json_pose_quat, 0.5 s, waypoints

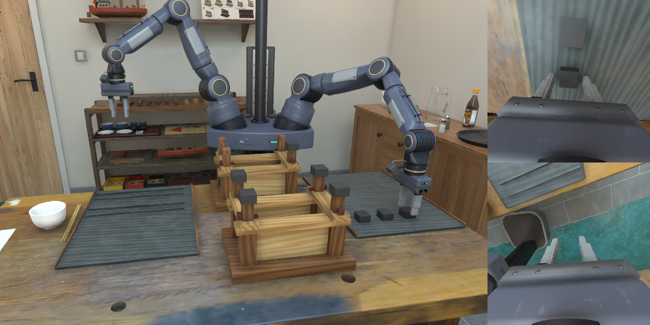R 248 -552 281, 0 0 -100, -1 -100 0, 40. L 548 479 43, 0 0 -100, -98 -20 0, 56. Base. Camera 1590 -26 562, -94 -3 -34, -3 100 0
{"right": {"position": [0.248, -0.552, 0.281], "rotation": [0.000, -1.000, 0.003, -0.002], "gripper": 0.040}, "left": {"position": [0.548, 0.479, 0.043], "rotation": [0.001, -0.776, 0.631, 0.001], "gripper": 0.056}, "base": [0.000, 0.000, 0.000]}

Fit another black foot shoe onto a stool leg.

{"left": {"position": [0.548, 0.479, 0.027], "gripper": 0.016}}
